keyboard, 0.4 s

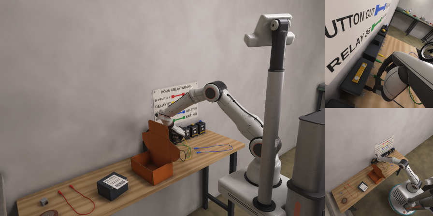R 35 723 1500, -22 97 11, 83 13 54, 0, tips 26 53 155, 28 77 157, 9 64 88, -15 62 78, -32 60 71. Base. Camera 761, -1 28 96, 100 5 0

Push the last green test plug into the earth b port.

> r1 q2 ring 0 -1 2 little 0 0 1
